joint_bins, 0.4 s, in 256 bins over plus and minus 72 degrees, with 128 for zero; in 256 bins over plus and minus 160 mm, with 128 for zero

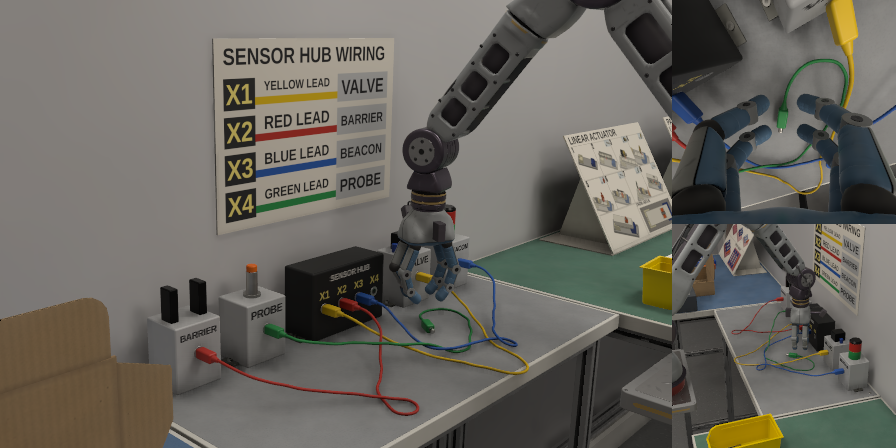R joints -13 32 111 -1 36 128, 781 113 63, 1 0 -100, -42 -91 0, 27, tips 19 -22 147, 18 21 147, -18 22 147, -18 -22 147. Torso joints 424. Camera -12 1177 513, 67 -70 -24, -72 -69 1

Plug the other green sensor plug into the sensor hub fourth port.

127 133 131 125 119 145 24 128 133 128 128 123 128 128 123 128 128 132 128 128
